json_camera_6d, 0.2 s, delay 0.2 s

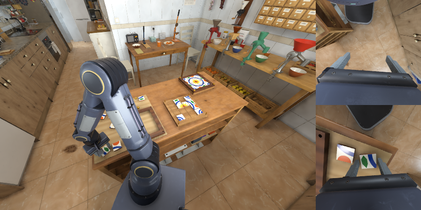R -318 266 620, 1 69 73, -65 56 -52, 56. L -462 362 131, 0 68 73, -20 72 -67, 110. Base. Head -79 47. Camera 667, 0 -68 -73
{"right": {"position": [-0.318, 0.266, 0.620], "rotation": [0.762, 0.469, -0.447, -0.648, 0.557, -0.520], "gripper": 0.056}, "left": {"position": [-0.462, 0.362, 0.131], "rotation": [0.981, 0.143, -0.134, -0.196, 0.717, -0.669], "gripper": 0.110}, "base": [0.000, 0.000, 0.000], "head": [-1.373, 0.820]}

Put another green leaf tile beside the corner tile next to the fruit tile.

{"right": {"position": [-0.318, 0.270, 0.625], "rotation": [0.762, 0.473, -0.443, -0.647, 0.554, -0.523], "gripper": 0.056}, "left": {"position": [-0.462, 0.362, 0.131], "rotation": [0.981, 0.144, -0.134, -0.196, 0.717, -0.669], "gripper": 0.110}, "base": [0.000, 0.000, 0.000], "head": [-1.373, 0.820]}
